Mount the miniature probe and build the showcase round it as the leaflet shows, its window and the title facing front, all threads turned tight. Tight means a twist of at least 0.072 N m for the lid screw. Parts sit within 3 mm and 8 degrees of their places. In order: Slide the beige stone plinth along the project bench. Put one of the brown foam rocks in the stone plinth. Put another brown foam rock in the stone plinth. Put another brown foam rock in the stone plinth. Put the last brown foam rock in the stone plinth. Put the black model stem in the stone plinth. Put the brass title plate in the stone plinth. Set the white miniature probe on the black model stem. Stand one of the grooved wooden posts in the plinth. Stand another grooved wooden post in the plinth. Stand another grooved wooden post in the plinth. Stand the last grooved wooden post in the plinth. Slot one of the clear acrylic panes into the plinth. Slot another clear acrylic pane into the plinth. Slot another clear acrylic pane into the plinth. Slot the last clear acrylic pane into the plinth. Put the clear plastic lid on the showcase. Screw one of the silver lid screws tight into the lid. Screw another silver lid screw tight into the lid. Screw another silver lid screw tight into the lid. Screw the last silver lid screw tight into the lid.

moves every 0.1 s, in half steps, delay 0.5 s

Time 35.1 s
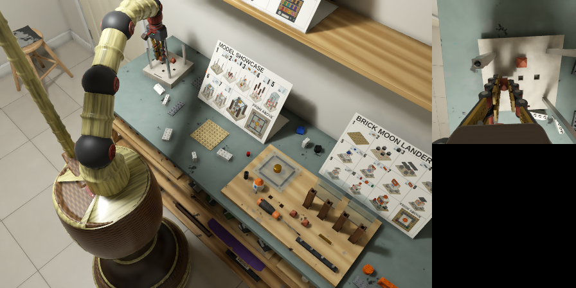C554 R423804612500600499581500442015e407691517

R502496496
R502496494
hold
hold
hold
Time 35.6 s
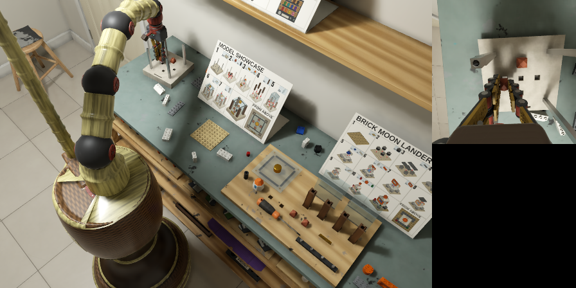C554 R423804612500600500581500442015e407691517

R500500498
R500504496
R500508496
R498510496
R498512496
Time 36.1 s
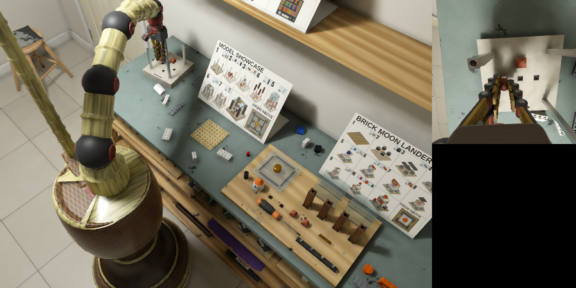C554 R424804612500600500581500442015e408690517

R498512496
R500512496
R500510496
R500506496
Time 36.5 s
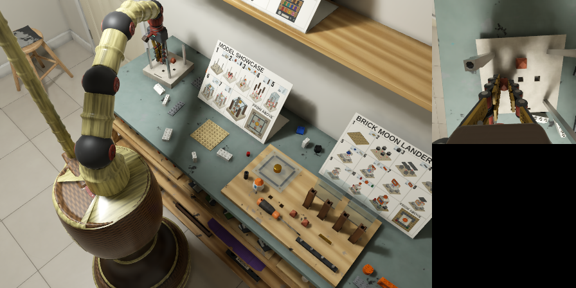C554 R424806612500600500581500442015e408691517

hold
hold
R498500498500500500516
hold
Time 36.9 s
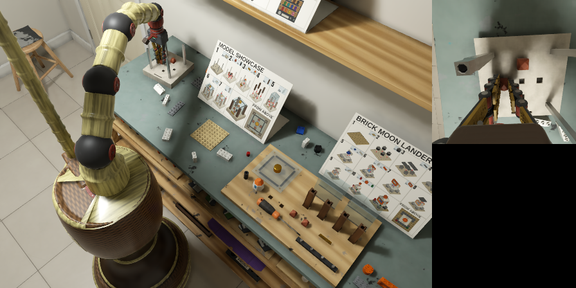C554 R424809612500600500581500442015e408693518

hold
hold
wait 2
R500494496
hold
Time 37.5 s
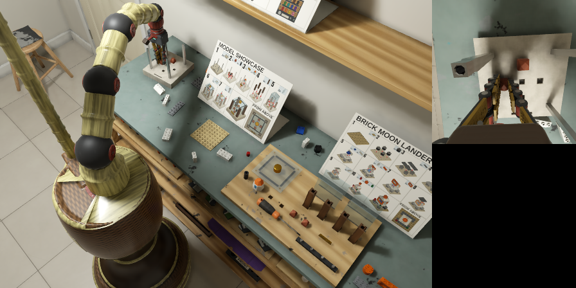C554 R424809612500600500581500442015e408693518

hold
hold
hold
R500466496500500500504
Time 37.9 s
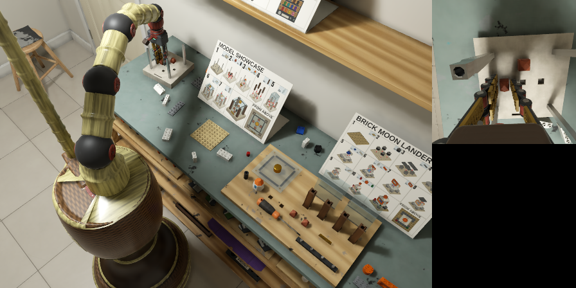C554 R423810612500600500581500442032e408693518

R500430496
R508392490
R517380477
R536384456
R553400434498502500500
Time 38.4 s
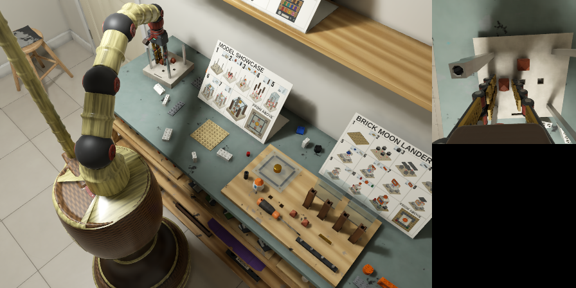C554 R423810612500600500581500442031e408692518

R568422415
R572438405
R575454397500502500500
R575462393
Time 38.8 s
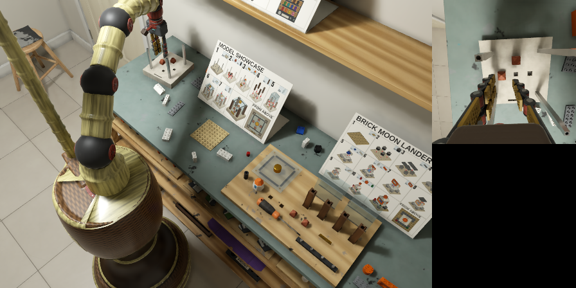C554 R426789610500600500581500442035e409679510

R575470391498502500500
R575474389
R577480389496502500500
R577484389
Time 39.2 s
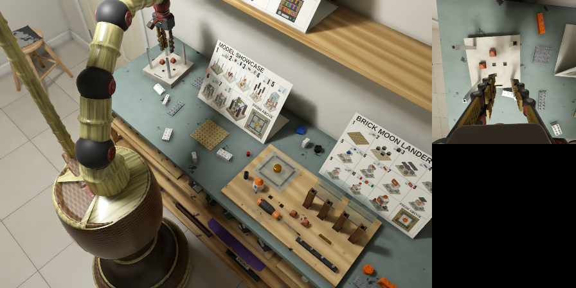C554 R440774592500600500581500441035e414664494

R575488387498502500500
R575488387498502498500
R575492387498504498500
R575494387
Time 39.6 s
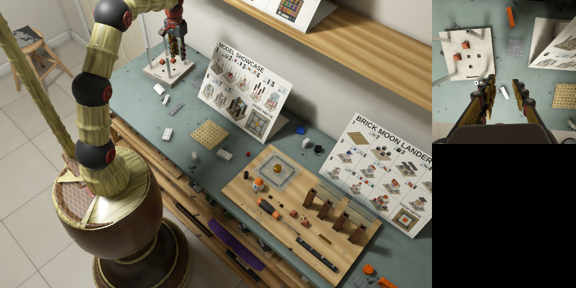C554 R455768570499600501580501440035e418654479

R575498387
R575498387498502500500
R575500385
R575502385498502498500
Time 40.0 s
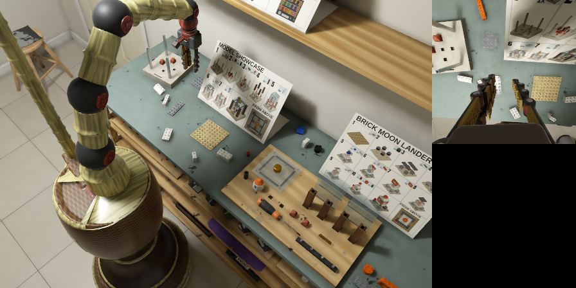C554 R471766547500600501579501439035e421648466

R573504385498502498500
R573506387
R573506387498502498500
R573508385498504498500
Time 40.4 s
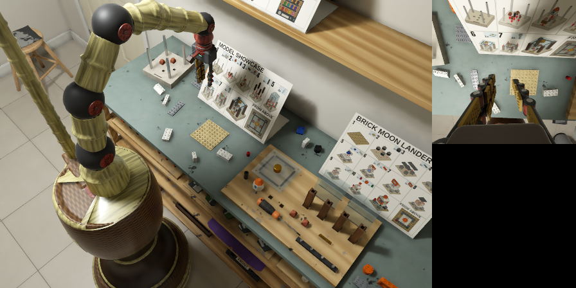C554 R486766525499600501578501437035e425646455

R573510385
R573512385498502500500
R573514385
R573516387498502498500
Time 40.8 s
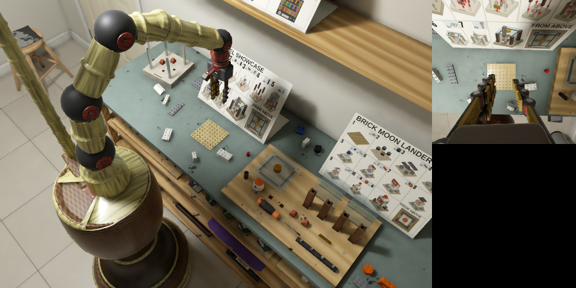C554 R502768501499600501577501436035e429645447

R571518387
R571520387498502498500
R571522387
R571524389496502498500
